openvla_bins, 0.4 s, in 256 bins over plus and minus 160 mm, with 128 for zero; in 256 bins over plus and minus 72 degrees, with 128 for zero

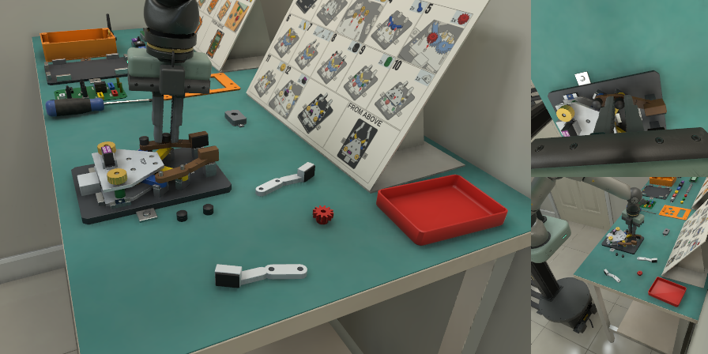R -150 -66 698, -15 86 49, 95 -2 32, 13. Camera 363, 3 -85 -52

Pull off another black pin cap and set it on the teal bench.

127 127 127 131 134 119 0
